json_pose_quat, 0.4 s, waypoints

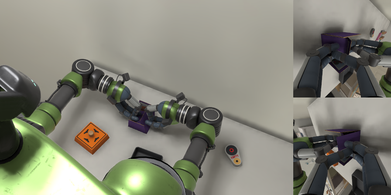R 577 -3 55, -2 71 -71, 2 -71 -71, 0, tips 0 14 131, 12 14 145, -12 16 147. L 576 26 45, 1 -71 -71, 2 -71 71, 0, tips 0 -14 131, 12 -15 147, -12 -14 147. Base. Camera -187 -345 1457, 50 23 -84, 44 -90 2
{"right": {"position": [0.577, -0.003, 0.055], "rotation": [0.383, -0.924, -0.014, 0.007], "gripper": 0.000, "thumb": [0.000, 0.014, 0.131], "index": [0.012, 0.014, 0.145], "middle": [-0.012, 0.016, 0.147]}, "left": {"position": [0.576, 0.026, 0.045], "rotation": [0.381, 0.924, 0.010, 0.000], "gripper": 0.000, "thumb": [0.000, -0.014, 0.131], "index": [0.012, -0.015, 0.147], "middle": [-0.012, -0.014, 0.147]}, "base": [0.000, 0.000, 0.000]}

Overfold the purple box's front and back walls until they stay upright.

{"right": {"position": [0.577, -0.014, 0.057], "rotation": [0.379, -0.925, -0.011, 0.007], "gripper": 0.001, "thumb": [0.000, 0.014, 0.132], "index": [0.012, 0.014, 0.147], "middle": [-0.012, 0.013, 0.147]}, "left": {"position": [0.576, 0.048, 0.056], "rotation": [0.383, 0.924, 0.010, -0.001], "thumb": [0.000, -0.015, 0.130], "index": [0.012, -0.014, 0.146], "middle": [-0.012, -0.014, 0.146]}}
